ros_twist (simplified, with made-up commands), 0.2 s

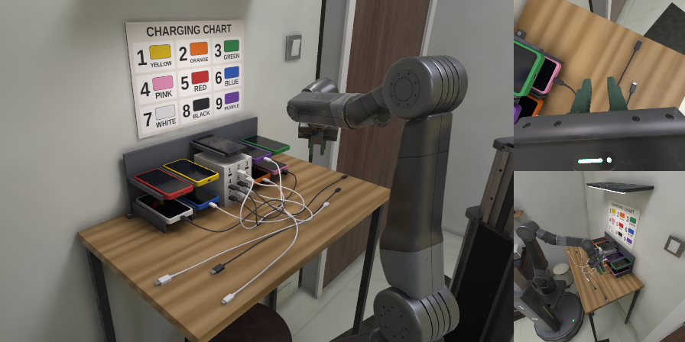R 8 -532 978, -26 -42 -87, -85 52 0, 23. Camera 550 414 1384, -31 -86 -41, -94 34 2

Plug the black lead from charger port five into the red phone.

twist: {linear: {x: -0.164, y: -0.024, z: -0.057}, angular: {x: -0.02, y: 0.04, z: -0.72}}
gripper: {position: 0.023}
